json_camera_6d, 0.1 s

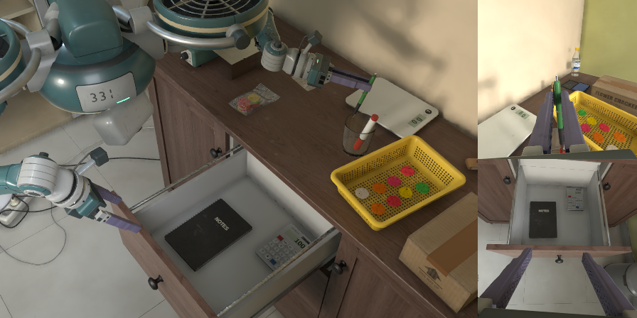R -236 112 1019, 45 36 82, 57 59 -58, 80. L 303 -178 1170, 95 30 -4, -24 65 -73, 11. Camera 1757, 0 -68 -74
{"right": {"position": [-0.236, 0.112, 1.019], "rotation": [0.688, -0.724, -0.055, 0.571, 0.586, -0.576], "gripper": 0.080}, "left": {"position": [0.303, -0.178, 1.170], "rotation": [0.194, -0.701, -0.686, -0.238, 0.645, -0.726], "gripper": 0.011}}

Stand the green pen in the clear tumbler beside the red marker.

{"right": {"position": [-0.236, 0.112, 1.019], "rotation": [0.687, -0.724, -0.055, 0.570, 0.585, -0.577], "gripper": 0.080}, "left": {"position": [0.308, -0.191, 1.178], "rotation": [0.143, -0.706, -0.694, -0.251, 0.652, -0.715], "gripper": 0.000}}
